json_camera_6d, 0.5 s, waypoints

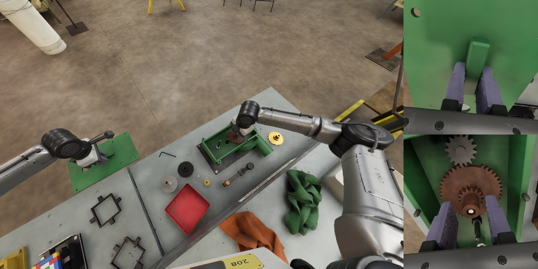R 184 -10 685, 0 43 90, 54 76 -36, 38. L -427 102 571, 0 43 90, 54 76 -36, 18. Base. Camera 754, 0 -43 -90
{"right": {"position": [0.184, -0.010, 0.685], "rotation": [0.839, -0.492, 0.233, 0.545, 0.756, -0.363], "gripper": 0.038}, "left": {"position": [-0.427, 0.102, 0.571], "rotation": [0.842, -0.487, 0.233, 0.540, 0.761, -0.361], "gripper": 0.018}, "base": [0.000, 0.000, 0.000]}

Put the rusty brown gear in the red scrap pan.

{"right": {"position": [0.185, -0.004, 0.698], "rotation": [0.839, -0.492, 0.232, 0.544, 0.757, -0.362], "gripper": 0.038}, "left": {"position": [-0.427, 0.100, 0.569], "rotation": [0.841, -0.488, 0.234, 0.541, 0.760, -0.359], "gripper": 0.000}, "base": [0.000, 0.000, 0.000]}
